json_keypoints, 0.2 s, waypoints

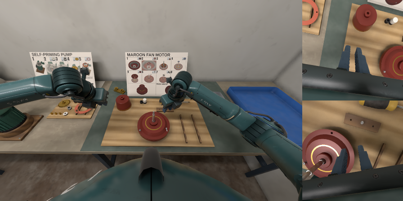R 482 -85 907, 20 13 -97, 47 -88 -3, 26. L 449 223 987, 47 -1 -88, -2 -100 0, 13. Base. Head 0 45. Camera 111 0 1337, 71 0 -70, 0 -100 0
{"right": {"points": [458.0, -101.4, 1024.0, 471.0, -65.2, 908.1, 492.4, -105.5, 906.9]}, "left": {"points": [393.4, 223.7, 1092.7, 449.0, 206.2, 986.5, 449.8, 238.8, 986.5]}, "base": [0.0, 0.0, 0.000], "head": [0.001, 0.779]}

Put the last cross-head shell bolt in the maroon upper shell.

{"right": {"points": [504.9, -94.1, 1012.6, 511.3, -66.2, 893.9, 527.9, -108.6, 893.5]}, "left": {"points": [393.5, 223.8, 1092.6, 449.1, 206.2, 986.4, 449.8, 238.8, 986.4]}, "base": [-0.1, 0.0, 0.000]}
